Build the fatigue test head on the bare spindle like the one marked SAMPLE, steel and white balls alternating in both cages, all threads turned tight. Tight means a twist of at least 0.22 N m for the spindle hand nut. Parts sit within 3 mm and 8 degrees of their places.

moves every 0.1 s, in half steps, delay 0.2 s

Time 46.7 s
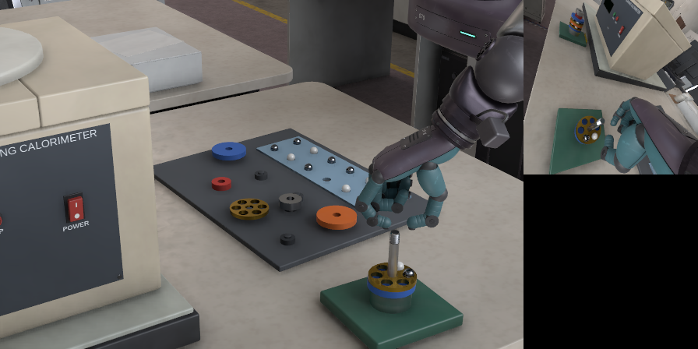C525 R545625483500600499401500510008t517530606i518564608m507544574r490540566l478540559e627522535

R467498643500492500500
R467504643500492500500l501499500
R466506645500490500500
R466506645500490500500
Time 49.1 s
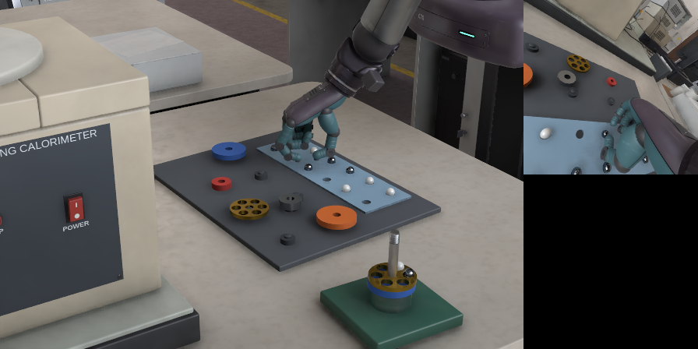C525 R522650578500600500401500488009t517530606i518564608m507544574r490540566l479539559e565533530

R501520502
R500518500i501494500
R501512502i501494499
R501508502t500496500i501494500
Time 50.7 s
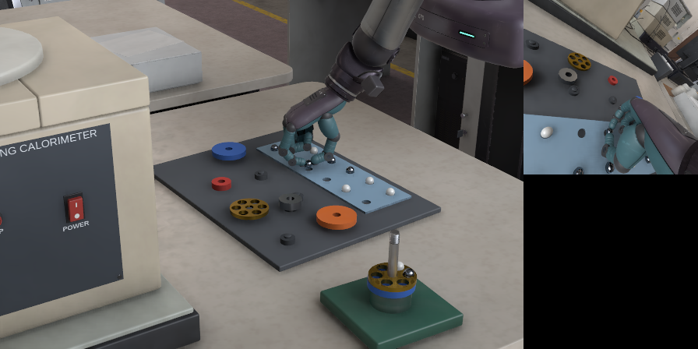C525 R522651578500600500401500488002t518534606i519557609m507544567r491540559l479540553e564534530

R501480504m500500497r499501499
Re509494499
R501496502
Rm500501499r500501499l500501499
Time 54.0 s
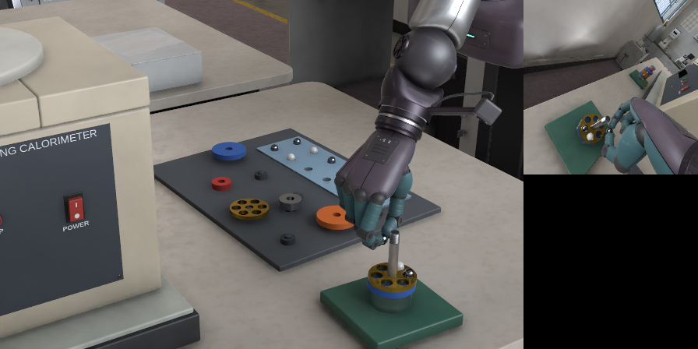C525 R540636479500600500438500421002t518534606i519557609m507545562r490542556l478541551e591511534

hold
hold
R503508501
R504516499
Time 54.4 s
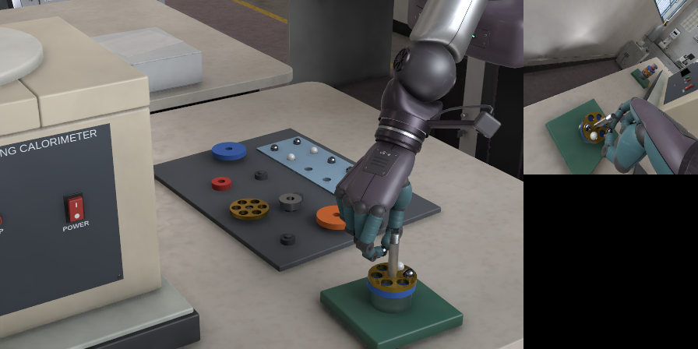C525 R540637479500600500438500421002t518534606i519557609m507545562r490542556l478541551e592512534

R504522499
R503520501
R501514502
R501508502t500504498i501494497r500501500
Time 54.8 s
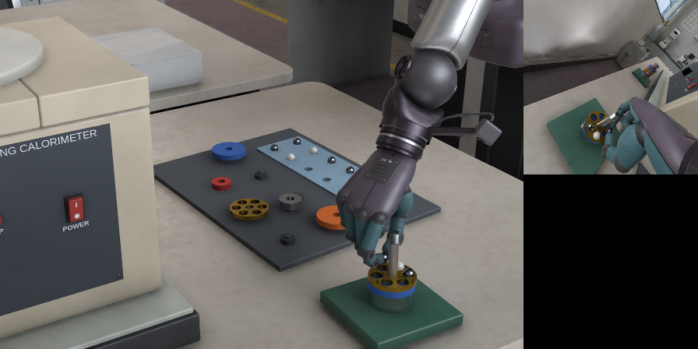C525 R540640478500600500438500421002t518534606i519557609m507545562r490542556l478541551e593515532

R501506502t500501499i500498499
Rt500499500i500501500r500499500
Rt500496500i500503500r500499500
Rt500495501i500504500
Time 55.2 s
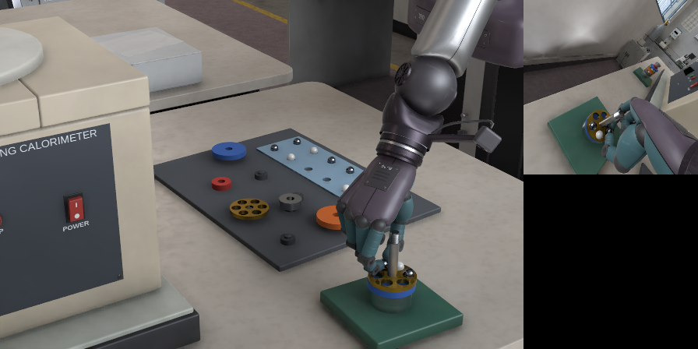C525 R540642478500600500438500421003t518533606i518558609m507545562r490543556l478541551e593516531

R499498503t500499500i499505500m500499504r500500503l501498502
Rm500499506r500499504l500498505
Ri500502499m500501507r500497505l500499504
Ri500500499m500500506r500499506l500499506
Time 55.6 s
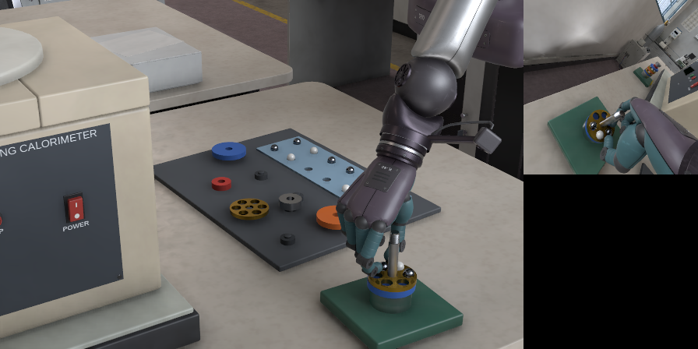C525 R540642478500600500438500421007t518531607i518563609m507544567r490541559l478539554e593516531

R501484504t500499500i500501499m500500505
R501460504m500499504r500501503l501500504
R499426506r500500502
R497400509
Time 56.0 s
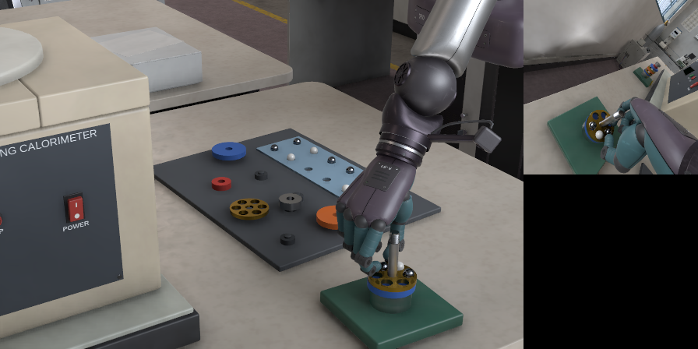C525 R540640479500600500438500421008t518531606i518564607m507544573r490540564l479539559e592514532

R496398531500498500500
R495418568502496499500
R496452603502494499500
R494480626500494500500
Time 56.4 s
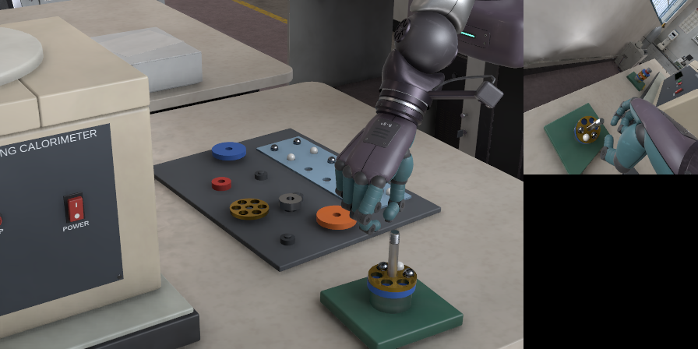C525 R539625483500600500439499421008t518530606i518564607m507544574r490540566l479539559e589500542

R495498635500494500500e505472530
R496504636500494500500e503480522
R496508636500494500500e493486519
R496508636500492500500e484488515
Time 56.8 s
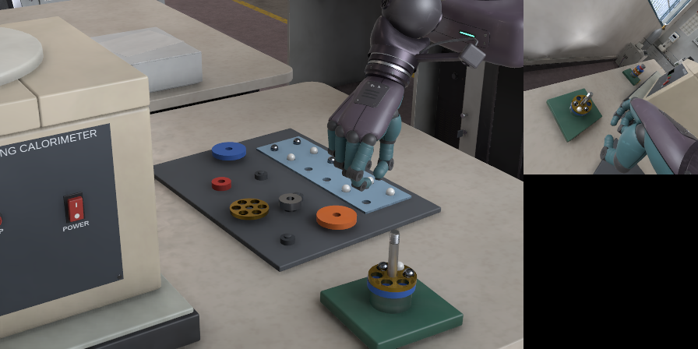C525 R538623504500600500442500419008t518530606i518564607m507544574r490540566l479539559e589494549

R495512638e472496509
R494514636502492499500e463504503
R495524635
R496534632502492499500
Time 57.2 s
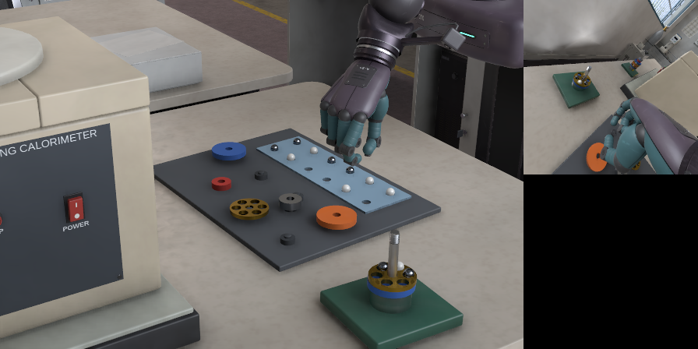C525 R537625526499600500445499417008t518530606i518564607m507544574r490540566l479539559e585493551

R496548625500494500500
R495564616500492500500
R497580598500494500500e400618439
R498590573500494500500e407632442
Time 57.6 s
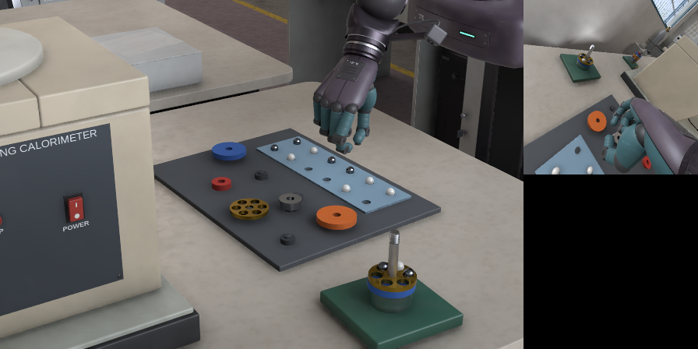C525 R536632547500600500448500414008t518530606i518564607m507544574r490540566l479539559e574501545

R500588548e424626454
R500576526e446604469
R502554513e468570480
R502530506500498500500e483540492
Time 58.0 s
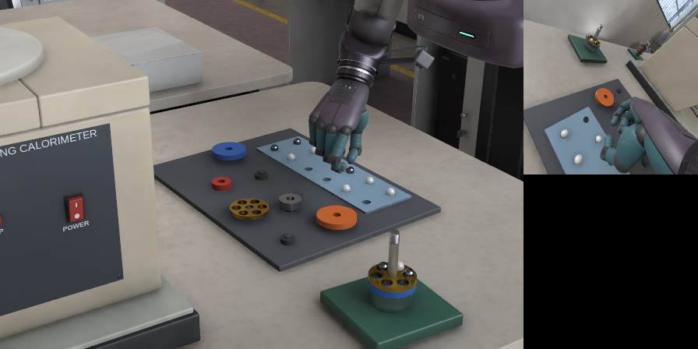C525 R536646556500600500451500413008t518530606i518564607m507544574r490540566l479539559e560521537

Re495518496
hold
hold
hold
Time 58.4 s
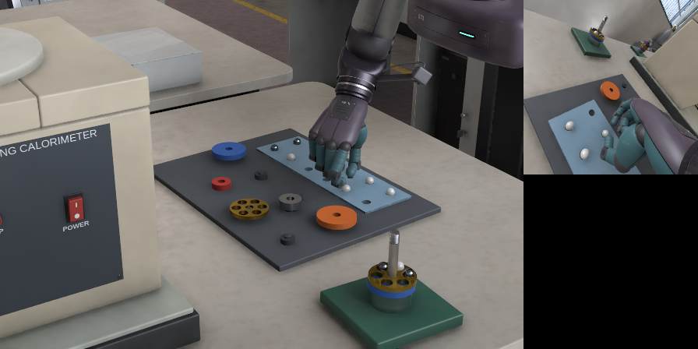C525 R536650557500600500451500413008t518530606i518564607m507544574r490540566l479539559e558526535

R498510501
R498518501t500505500i500495500
R499522503
R501520502
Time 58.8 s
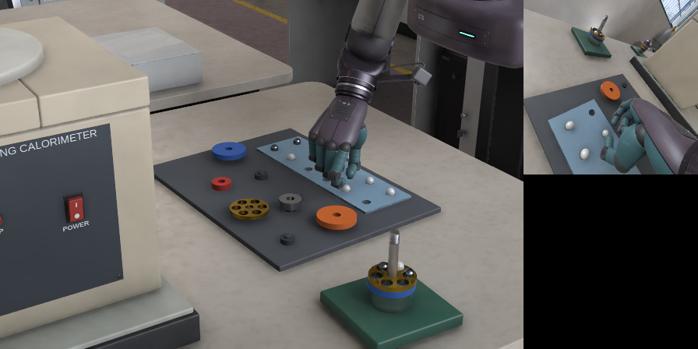C525 R536651557500600500451500413007t518531606i518563608m507544574r490540566l479539559e558528535

R501514502i501495500
Rt500496500i501495500
R501504502
Rt500501499i500499499
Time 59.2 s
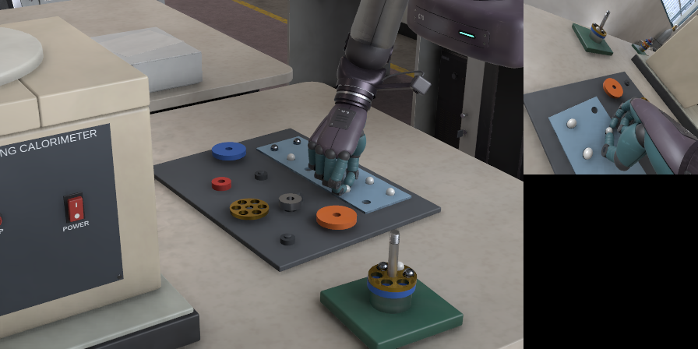C525 R536654557500600500451500413002t517533607i519557608m507544574r490540566l479539559e557531534

Rt501506497i500499498m500500498r500501498l500500498
Rt501508497i500497498m500500497r500500497
R501498502l500500497
R501494502t500506498i501494498m500500497r500500497
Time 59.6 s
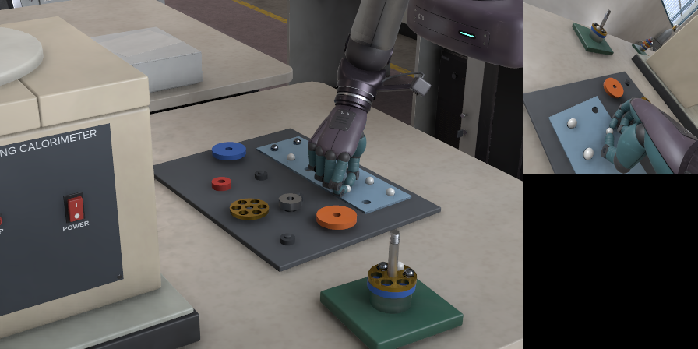C525 R536654557500600500451500413002t518534606i518558607m507544572r490541564l479539558e556531534

R501490502i501494497m500500497r500500497l501501498
R499484503i501493497m500500497l501501498
R499480503m500500497r500500497l501501498
R499476503
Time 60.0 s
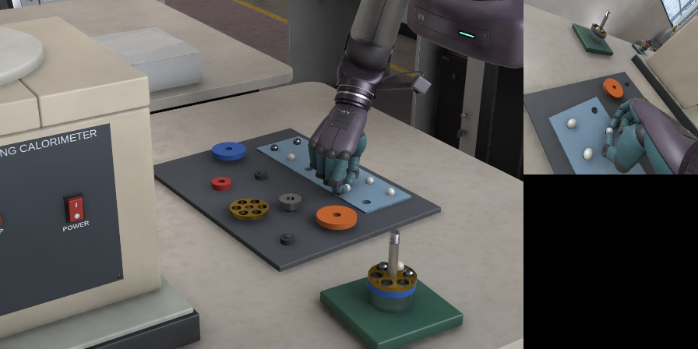C525 R536653557500600500451500413002t517534606i518557608m507544568r491540561l479540555e557529535

R501472502t501507497m500500497r499501497l500500498
R501474502
R501480502m500500497l499500498
hold
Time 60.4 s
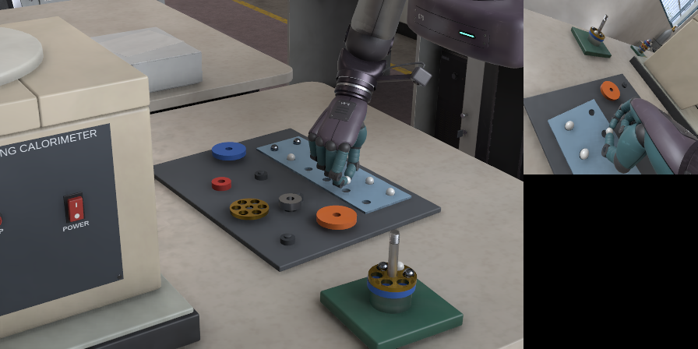C525 R536649557500600500451500413002t518534607i518557608m507544565r490541558l479541553e558525536

Rm500501498r500501499l500501498
hold
hold
R501472497499496498500i501493496r500501499e514472507
R501444490499490498500
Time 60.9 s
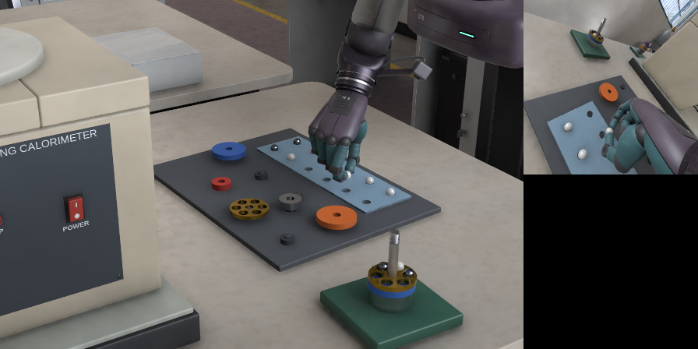C525 R536648557500600500451500413002t518534607i518557608m507545563r490542557l478541551e559523536

R500416471500480500500
R500406452500472500500
R501410425500466500500e578388554
R500420405500464500500e576406550
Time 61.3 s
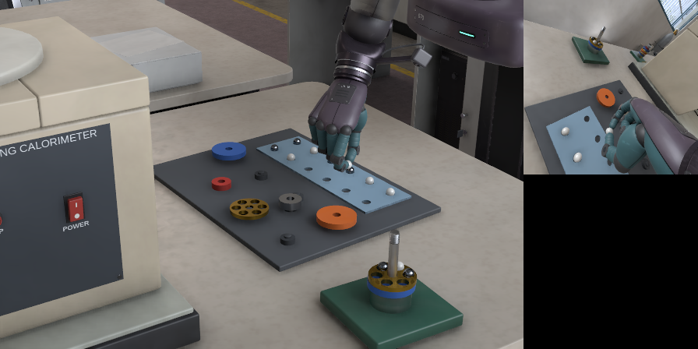C525 R536639554500600500457500410002t518534607i518557608m507545563r490542556l478542551e565510541

R499436386500464500500e566434538
R498450377498464501500e551458526
R499466371498462501500e534480511
R500476369498462501500e522498497
